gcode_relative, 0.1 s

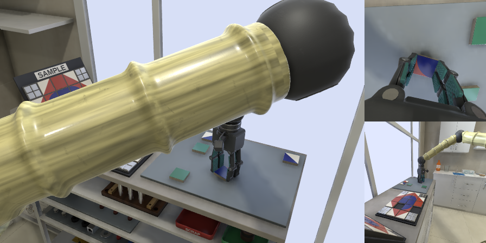R 678 -614 32, 0 0 -100, 60 80 0, 48. Camera -93 -598 630, 86 13 -50, 15 -99 1

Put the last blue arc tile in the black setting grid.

G91 G1 X0.0 Y0.0 Z0.0 A0.0 B0.0 C0.0 S41.7
